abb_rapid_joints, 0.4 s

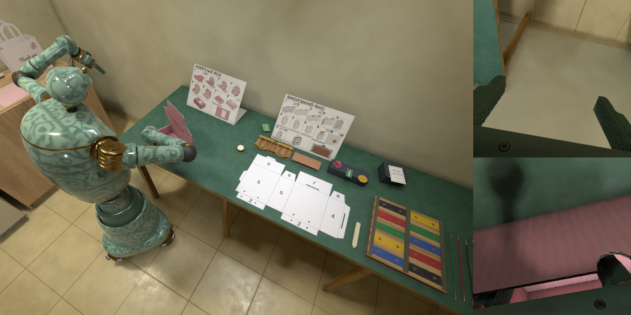R joints 76 28 -103 124 76 -109 146, 389 -94 22, 35 -6 -93, 18 98 0, 74. L joints 102 100 -65 120 127 -113 68, 386 496 334, 44 9 -90, -20 98 0, 104. Torso joints 305. Base. Camera -58 -972 1109, 49 38 -78, 65 -76 3
T_ROB_R: MoveAbsJ [76.3,28.4,-103.0,123.6,75.8,-109.0,146.5], vmax, fine, tool0;
T_ROB_R: g_MoveTo 74.3;
T_ROB_L: MoveAbsJ [101.9,99.7,-65.2,119.7,126.7,-112.7,68.3], vmax, fine, tool0;
T_ROB_L: g_MoveTo 104.1;
Set_torso [304.9];
Set_base [0.0,0.0,0.0];

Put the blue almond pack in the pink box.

T_ROB_R: MoveAbsJ [75.7,28.7,-103.0,123.3,74.5,-108.1,145.9], vmax, fine, tool0;
T_ROB_R: g_MoveTo 89.3;
Set_base [0.0,0.1,0.0];
